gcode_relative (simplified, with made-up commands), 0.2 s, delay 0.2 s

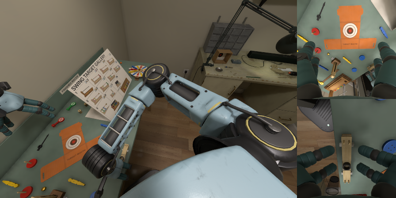R 247 47 47, 0 0 -100, 70 72 0, 36, tips 19 -26 111, 19 26 111, -19 26 111, -19 -26 111. L 520 232 258, 0 0 -100, 0 -100 0, 112, tips 19 66 131, 19 -66 131, -19 -66 131, -19 66 131. Base. Head -32 50. Camera 120 -39 617, 54 -34 -77, -53 -85 0

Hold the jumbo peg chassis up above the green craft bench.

T1 G91 G1 X0.6 Y0.2 Z-18.7 A0.2 B0.5 C0.0 S36.2
